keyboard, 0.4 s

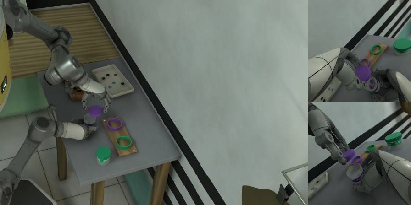R -116 1338 1298, 40 44 81, 90 0 -44, 30, tips 13 17 134, 16 79 135, 7 48 69, -11 46 61. L -94 1255 1302, 0 100 0, -100 0 -8, 51, tips 13 -15 134, 25 -83 136, 7 -82 135, -11 -46 61. Camera 2162, 8 67 74, 99 -12 0

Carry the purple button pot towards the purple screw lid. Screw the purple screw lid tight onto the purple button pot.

R> r1 x15 thumb -1 -1 0 L> a20 f3 w3 q4 x15
